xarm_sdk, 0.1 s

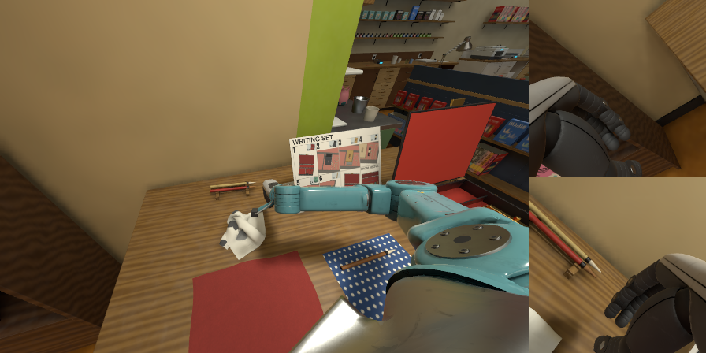R 501 -327 889, 23 -11 -97, 88 -40 25, 20, tips 15 29 124, 21 64 125, 4 65 125. L 415 359 1005, 1 0 -100, -99 13 -1, 23, tips 15 -28 124, 21 -66 125, 4 -66 125. Base. Head -36 39. Camera 138 -50 1375, 63 -45 -63, -58 -81 0
right.set_servo_cartesian([500.8, -326.6, 889.3, 165.3, 0.2, 65.5])
right.set_gripper_position(181)
right.move_thumb(14.8, 28.9, 124.0)
right.move_index(21.0, 64.1, 125.1)
right.move_middle(4.4, 64.7, 125.3)
left.set_servo_cartesian([415.2, 359.4, 1005.3, -179.6, 0.1, -97.3])
left.set_gripper_position(203)
left.move_thumb(14.6, -27.7, 124.1)
left.move_index(21.5, -65.6, 125.0)
left.move_middle(3.9, -65.7, 125.3)
base.move(0.0, 0.0, 0.0)
head.move(-35.5, 39.0)

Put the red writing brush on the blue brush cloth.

right.set_servo_cartesian([539.7, -305.6, 890.5, 165.1, 0.1, 64.7])
right.set_gripper_position(180)
right.move_thumb(14.7, 29.3, 123.9)
right.move_index(21.1, 64.9, 125.6)
left.set_servo_cartesian([415.2, 359.5, 1005.2, -179.6, 0.1, -97.4])
left.move_thumb(14.4, -27.7, 124.3)
left.move_index(21.5, -65.7, 124.9)
left.move_middle(3.1, -65.8, 124.7)
base.move(-0.1, -0.2, 0.0)
head.move(-35.4, 39.0)
